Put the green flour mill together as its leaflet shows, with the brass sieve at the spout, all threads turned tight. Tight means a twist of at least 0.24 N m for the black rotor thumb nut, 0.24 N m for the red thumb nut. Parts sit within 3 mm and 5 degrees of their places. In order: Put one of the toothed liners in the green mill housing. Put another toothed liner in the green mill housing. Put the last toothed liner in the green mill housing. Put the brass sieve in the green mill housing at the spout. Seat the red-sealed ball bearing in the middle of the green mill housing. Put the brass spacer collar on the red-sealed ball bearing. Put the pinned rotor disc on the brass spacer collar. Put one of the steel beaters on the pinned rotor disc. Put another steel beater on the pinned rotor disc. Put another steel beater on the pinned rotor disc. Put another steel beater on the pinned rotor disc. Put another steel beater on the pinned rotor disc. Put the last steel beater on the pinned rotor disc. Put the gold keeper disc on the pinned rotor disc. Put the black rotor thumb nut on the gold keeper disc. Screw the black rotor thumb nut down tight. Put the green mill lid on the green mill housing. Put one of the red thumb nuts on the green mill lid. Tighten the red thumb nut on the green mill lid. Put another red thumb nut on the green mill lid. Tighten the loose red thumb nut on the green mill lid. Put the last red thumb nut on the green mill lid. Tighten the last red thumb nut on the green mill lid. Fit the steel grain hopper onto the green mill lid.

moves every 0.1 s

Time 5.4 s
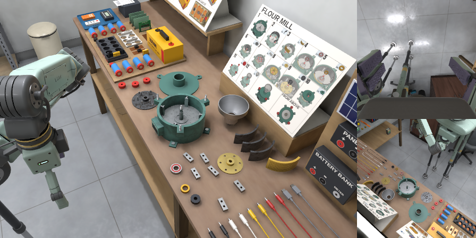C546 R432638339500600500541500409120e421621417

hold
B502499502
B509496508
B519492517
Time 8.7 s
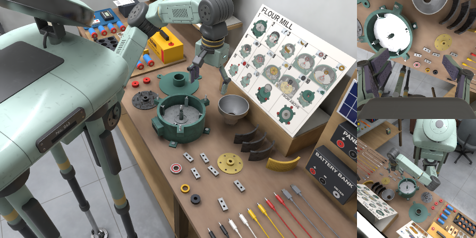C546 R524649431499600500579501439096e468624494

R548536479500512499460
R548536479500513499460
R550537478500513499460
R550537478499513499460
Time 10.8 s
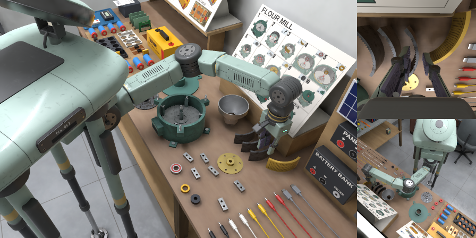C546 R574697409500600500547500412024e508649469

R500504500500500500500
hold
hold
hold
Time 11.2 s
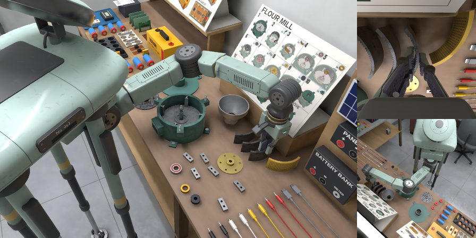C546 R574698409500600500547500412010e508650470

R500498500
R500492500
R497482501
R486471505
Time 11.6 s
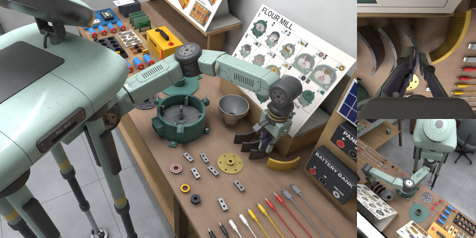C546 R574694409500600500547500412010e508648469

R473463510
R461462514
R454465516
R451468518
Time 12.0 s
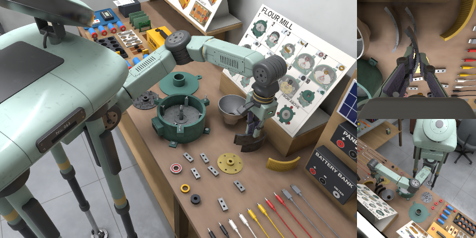C546 R559679414501600500547500412010e499641479

R447470519
R445476520
R444483521
R442490521
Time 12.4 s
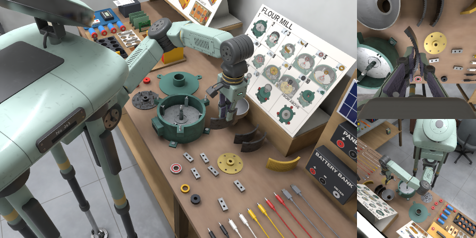C546 R535669423501600500547500412010e483636492

R442495521
R445499520500501501500
R452503517e458501521
R470510511e465493512
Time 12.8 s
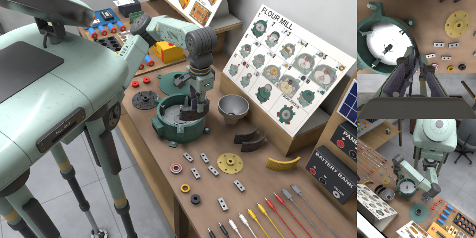C546 R513669431502600500546499411010e466638503

R486513505e480495506
R496509501e494500502
hold
R500500500
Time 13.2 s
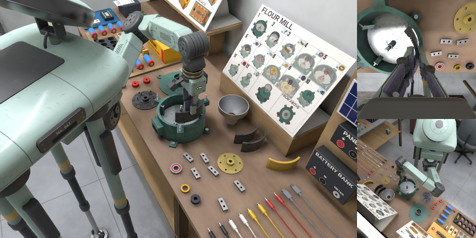C546 R509673433500600500546500411010e460637504

hold
hold
R501502500500499500500
R501504499
R501506499500499501500
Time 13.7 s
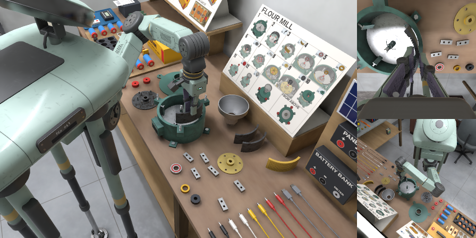C546 R510674432500600500547500412010e461637505

R500507500
R500509500500500500500
R500511500
R500514500
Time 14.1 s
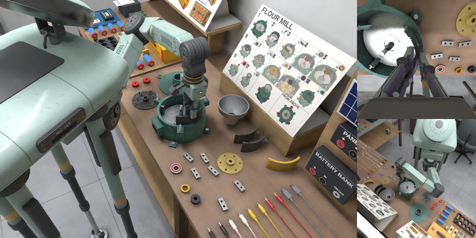C546 R510678432500600500547500412010e461639505

R500516500
R500515500
R499511500
R500506500
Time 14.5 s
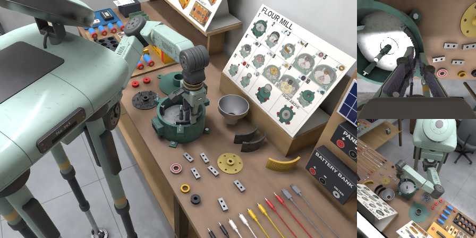C546 R509685432500600500547500412010e461642506

R500501500
hold
hold
R500500500500500500510
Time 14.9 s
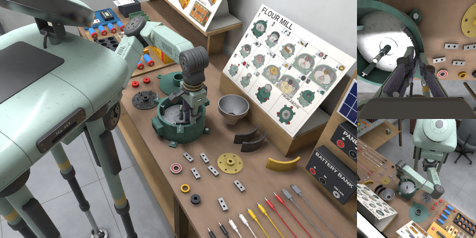C546 R510685432500600500547500412010e461642506

R500500500500500500508
hold
hold
R500498500
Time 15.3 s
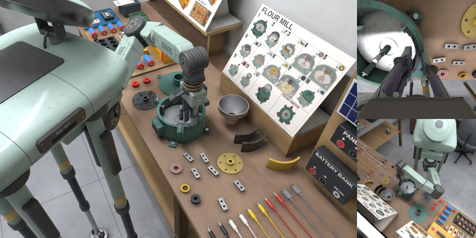C546 R510685432500600500547500412018e461642506

R500491500
R502484500500500500506
R512482498
R524486494
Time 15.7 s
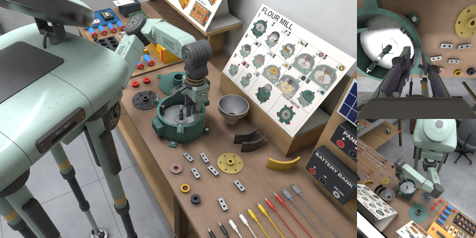C546 R513679432500600500547500412024e462640505

R541496490
R556505487
R562510486
R564511486
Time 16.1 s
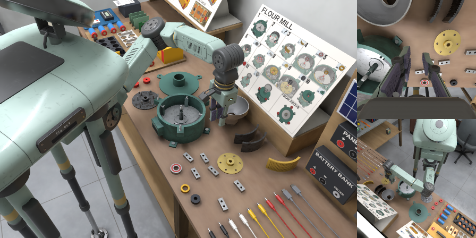C546 R536680426499600500547501412024e479638496

R565512486
R564512486
R560512486
R553513488
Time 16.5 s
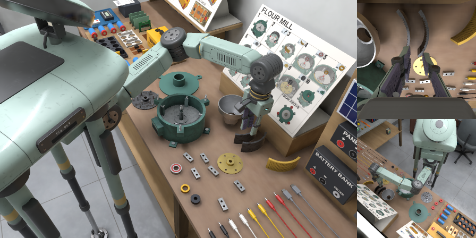C546 R560685421498600500547501412024e496641482

R534516493
R516517497
R505511499
R501504500
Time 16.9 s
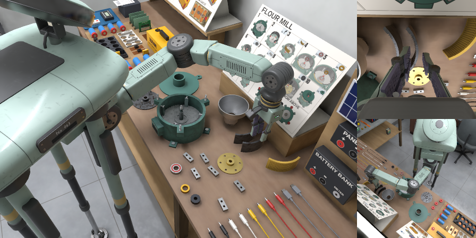C546 R569691419499600500547500412024e502644477

hold
hold
R499507500
R499514499500501499500
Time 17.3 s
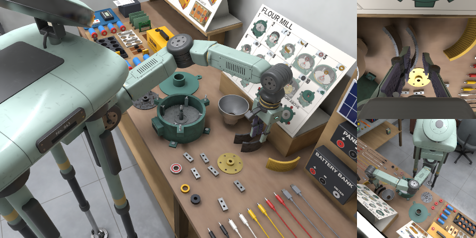C546 R569693419500600500547500412024e502645477

R499517500
R499515501500500500476
R500510500
hold
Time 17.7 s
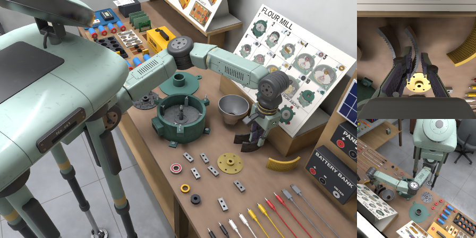C546 R569698419500600500546500411014e502648479

hold
hold
hold
R500498500
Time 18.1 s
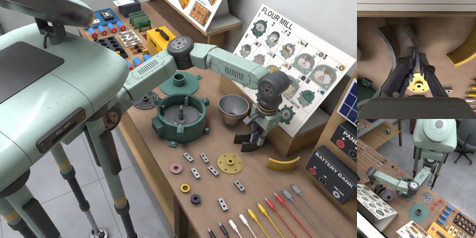C546 R569698419500600500546500411010e502648479

R500492500
R499484501
R497479502500499500500
R495475504500496500500
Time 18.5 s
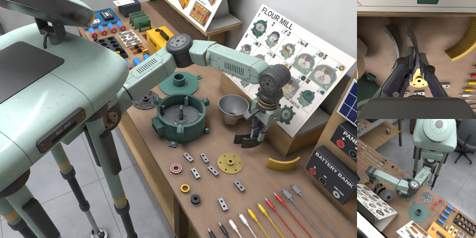C546 R568692419500600500548500412010e501645478

R491470507500489500500
R485466511500481500500
R478461516500473500500
R474456520500466500500
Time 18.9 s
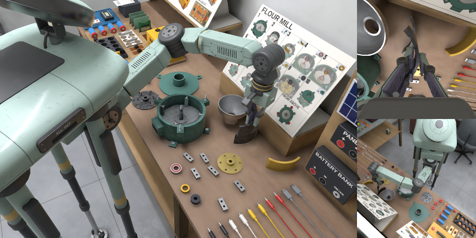C546 R562679424501600500569499427010e495637482

R468458524500464501500
R462465528500465501500
R458478532500464501500e459490526
R454489535500462501500e454496529
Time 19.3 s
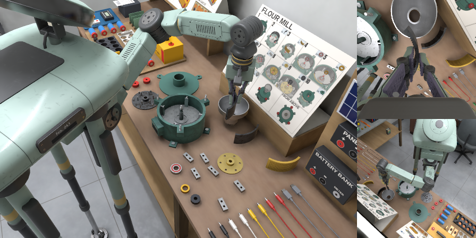C546 R544663437501600500598499480010e478627490

R454499536500465501500
R454503535500467501500
R457507533499468501500
R461510530499470501500e453507518
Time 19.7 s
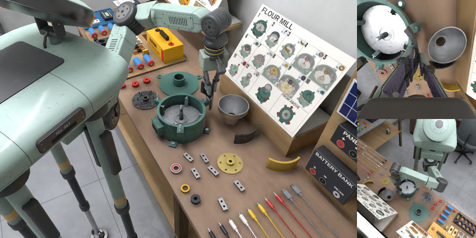C546 R525665452501600500596499529010e455626501

R471512522500477501500e470516516
R480513515500484501500e480515512
R490513508500493501500
R496513504
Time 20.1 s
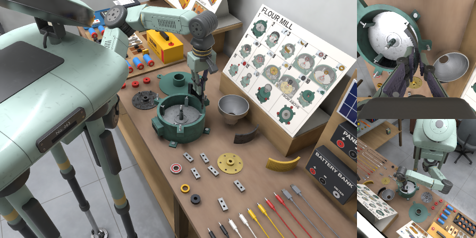C546 R518670458500600500588500547010e445632506

R499509501
hold
hold
hold
R499501500
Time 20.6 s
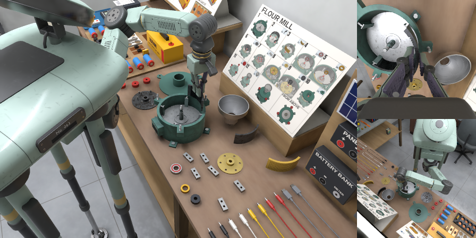C546 R517673458500600500589500547010e444633507

R499503500
R499506500
R500507500
R500509500
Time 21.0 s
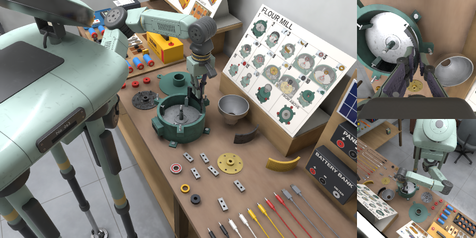C546 R517675458500600500589500547010e444634507

R500511500
R500514500
R500516500
R500515500
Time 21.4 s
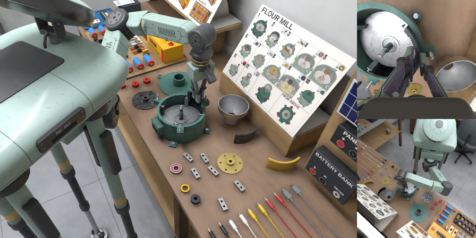C546 R517681458500600500589500547010e444636508

R500512500
R500506500
hold
hold
R500500500500500500510
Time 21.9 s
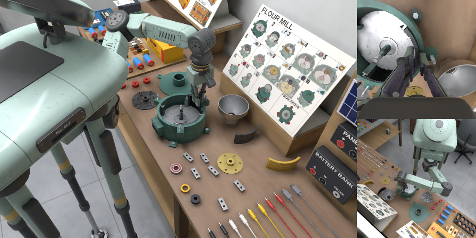C546 R517685458500600500589500546010e444638509

R500500500500500500508
hold
hold
hold
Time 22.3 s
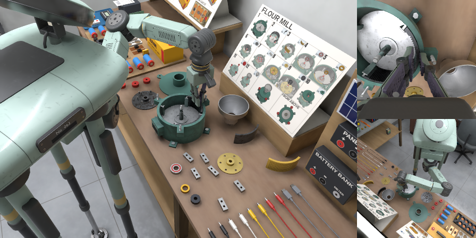C546 R517685458500600500589500546011e444638509

hold
R500499500
R500492500
R500484499500500500506
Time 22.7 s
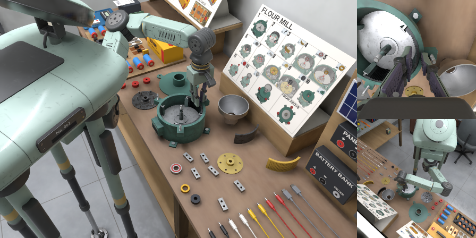C546 R517684458500600500589500547018e444637509

R502480498500501500500
R507481496500504500500
R517488490500512500500
R526496483500521500500
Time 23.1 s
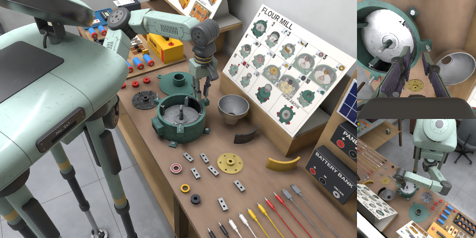C546 R521676456500600500592500539024e448634507

R537500477500532500500
R543500474500541500500
R545500472500545500500
R546501471500546499500
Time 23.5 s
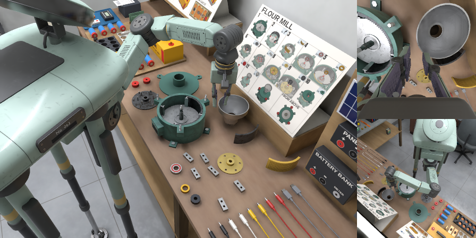C546 R538676445499600499599501484024e471638501

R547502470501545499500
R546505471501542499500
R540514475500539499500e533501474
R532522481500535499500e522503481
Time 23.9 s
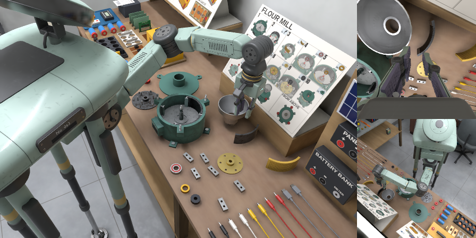C546 R555678434499600500575501434024e490642488

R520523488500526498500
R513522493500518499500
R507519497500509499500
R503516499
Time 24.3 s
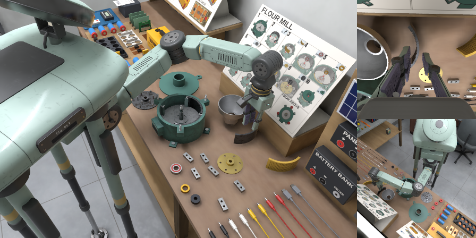C546 R563688429499600500547501412024e495646485

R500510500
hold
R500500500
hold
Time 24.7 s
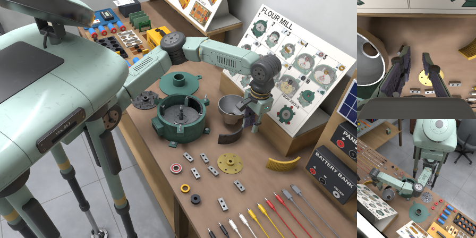C546 R563691429500600500547500412024e495647486

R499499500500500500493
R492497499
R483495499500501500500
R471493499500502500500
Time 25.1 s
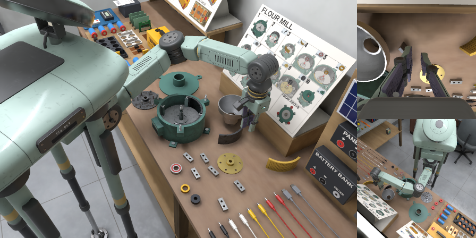C546 R560690429500600500546500411017e493647487

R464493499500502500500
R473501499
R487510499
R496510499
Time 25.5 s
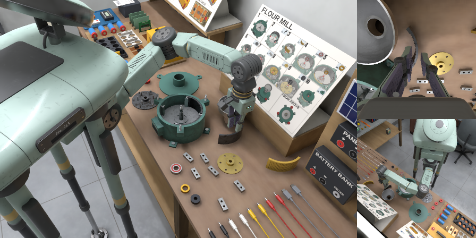C546 R549690428501600501545500411017e488646493

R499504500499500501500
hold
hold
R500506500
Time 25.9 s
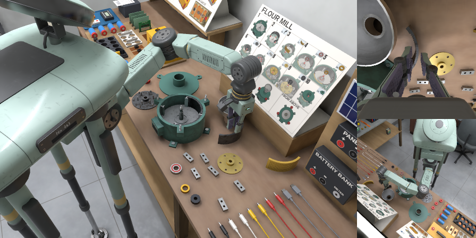C546 R549691428500600500545500411017e488647493

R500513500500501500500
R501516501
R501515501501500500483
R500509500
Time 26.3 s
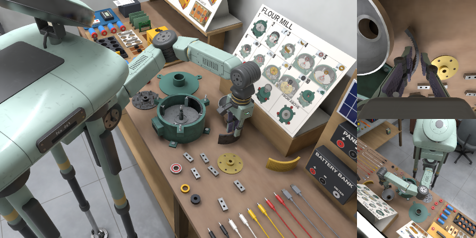C546 R549697428500600500544500410017e488650494

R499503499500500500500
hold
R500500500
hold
